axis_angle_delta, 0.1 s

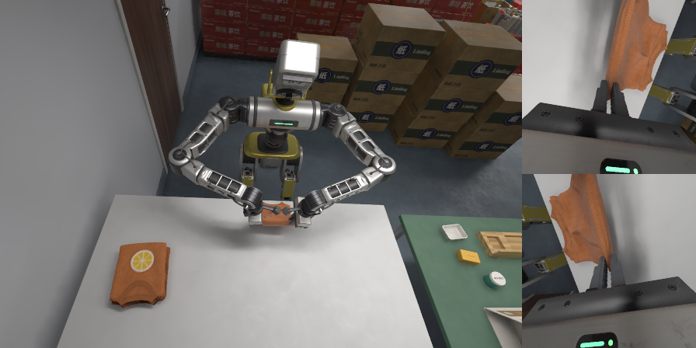R 410 -84 917, -12 20 -97, 99 0 -13, 8. L 411 55 916, -13 -21 -97, -99 0 13, 8. Base. Camera 938 -182 1892, -62 9 -78, 2 99 10

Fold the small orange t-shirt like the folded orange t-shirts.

right position: -0.7 0.0 2.3; rotation: 0.12 -0.99 0.00 1.1; gripper: 0.8
left position: -0.8 0.0 2.4; rotation: 0.00 -1.00 0.00 1.8; gripper: 0.5
